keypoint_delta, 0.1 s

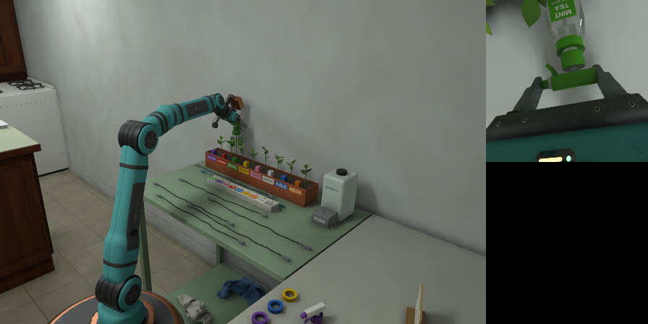R -16 575 1971, 53 64 55, -72 0 70, 85. Base. Camera 816, 0 37 93, 100 -1 0

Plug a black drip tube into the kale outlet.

R468501532496500504502499497 B500500500
